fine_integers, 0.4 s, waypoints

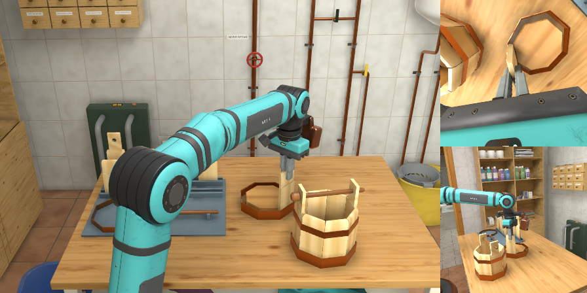R 686 -364 137, 0 0 -100, 66 75 0, 8. Camera -487 -275 829, 89 8 -46, 8 -100 -2
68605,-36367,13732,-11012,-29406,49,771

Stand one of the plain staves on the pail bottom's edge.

68515,-36302,11368,-11008,-29389,63,8
